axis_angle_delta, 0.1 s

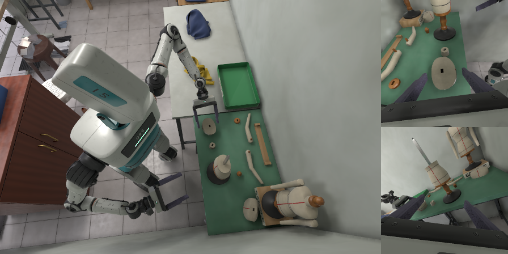R 376 -63 919, 52 84 -18, 57 -50 -65, 128. L 303 342 853, 52 -49 -70, -68 -73 0, 112. Base. Camera 487 -127 1950, -22 33 -92, 85 52 -2

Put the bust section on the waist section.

right position: 0.0 0.0 0.0
left position: 1.3 -1.1 -1.6; rotation: 0.91 0.37 0.18 0.5
base: 0.0 0.0 0.0
